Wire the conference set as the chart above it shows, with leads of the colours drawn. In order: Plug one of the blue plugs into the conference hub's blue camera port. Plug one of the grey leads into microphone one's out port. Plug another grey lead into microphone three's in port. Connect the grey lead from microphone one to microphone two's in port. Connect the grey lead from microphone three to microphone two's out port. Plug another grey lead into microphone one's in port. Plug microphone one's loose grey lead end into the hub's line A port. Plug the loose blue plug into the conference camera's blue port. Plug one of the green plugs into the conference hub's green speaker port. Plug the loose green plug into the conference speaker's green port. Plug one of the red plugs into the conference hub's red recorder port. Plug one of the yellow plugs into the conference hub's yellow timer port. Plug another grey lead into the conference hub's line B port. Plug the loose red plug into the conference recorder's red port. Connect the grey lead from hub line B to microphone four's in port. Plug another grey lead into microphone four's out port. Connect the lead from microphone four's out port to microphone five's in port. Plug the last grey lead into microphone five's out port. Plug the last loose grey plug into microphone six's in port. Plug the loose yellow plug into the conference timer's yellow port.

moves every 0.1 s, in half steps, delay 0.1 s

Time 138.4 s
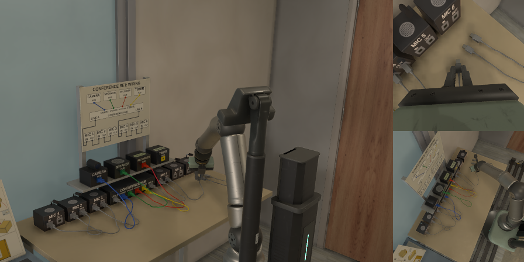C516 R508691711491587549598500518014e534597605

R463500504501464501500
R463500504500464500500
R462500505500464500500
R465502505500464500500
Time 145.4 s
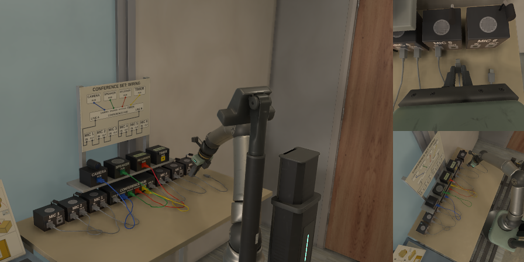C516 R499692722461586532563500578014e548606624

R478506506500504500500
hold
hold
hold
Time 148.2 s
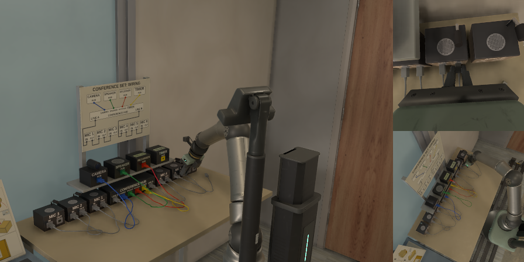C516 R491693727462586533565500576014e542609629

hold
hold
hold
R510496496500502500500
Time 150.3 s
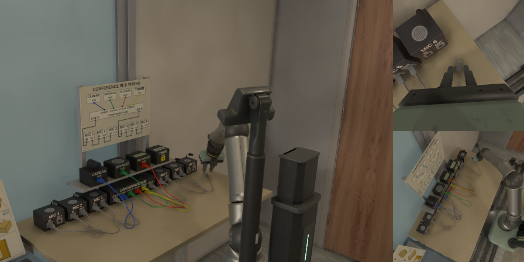C516 R520692736486587548596500529026e539607625

R500528503500506500500
R500516500
hold
R500500500
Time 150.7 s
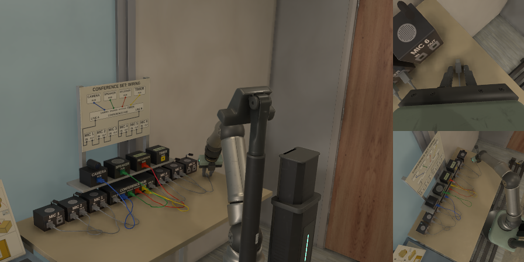C516 R520698736490587549598500521026e536608626

hold
R500500500500500500474
hold
hold
hold
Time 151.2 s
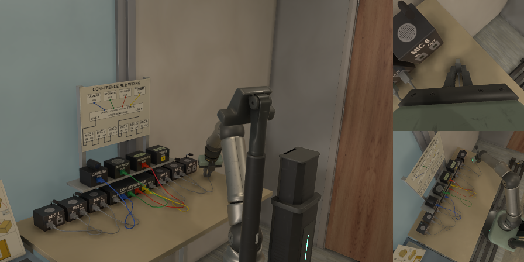C516 R520698736490587549598500521014e536608626

R500498500
R500486494500494500500
R497472489500486500500
R487472488500476500500
R478484488500470500500
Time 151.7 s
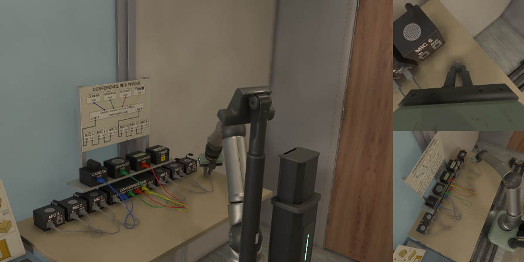C516 R519694735487587548596500526014e538607625

R476490491500468500500
R472494492499468501500
R470498494499468501500
R470500497500468500500
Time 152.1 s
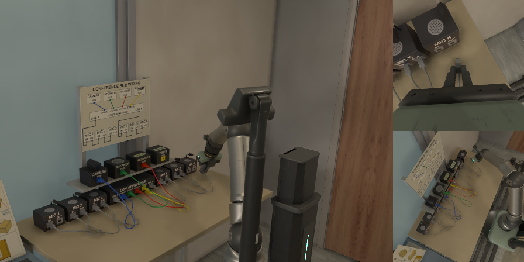C516 R514692733476587544588500548014e543606625

R470502499500466500500
R470506502500468500500
R473506511500474500500
R475508515500478500500
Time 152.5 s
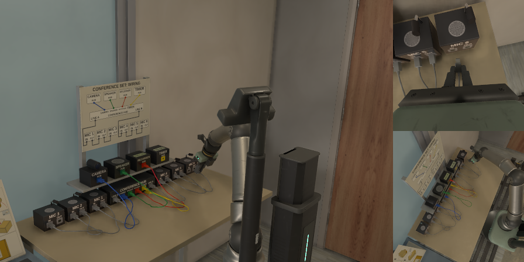C516 R507692733466587536573500569014e547609629

R486506509
hold
hold
hold
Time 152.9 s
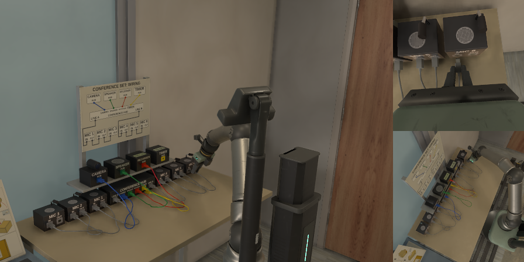C516 R504693735463587533566500575014e547612633

R496500504500498500500
R490498507
R489500509
R489500509
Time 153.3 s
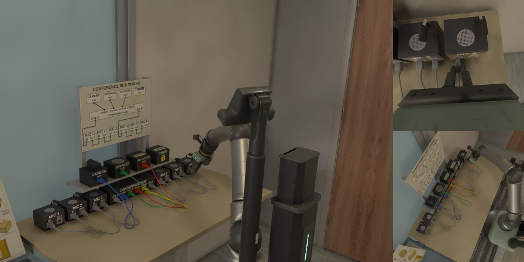C516 R502693736462587532565500576014e547613634

R489500509501500501500
R485500510
R478500515504500504500
R474500516506500506500
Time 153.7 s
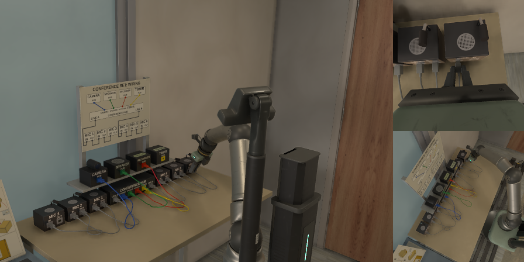C516 R501693737463587532565500576014e546614635

R471502519506502508500
R468502519
R472500518507500507500
hold
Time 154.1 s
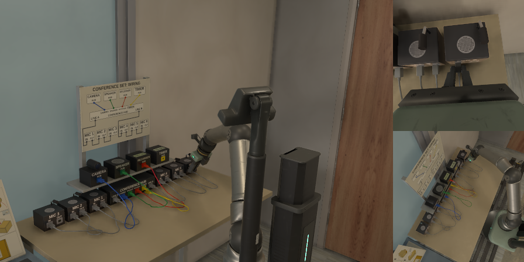C516 R500693738462587532565500576014e545615636

hold
R487500507504500504500
R500500500503500500500
R503500497501500499500
hold
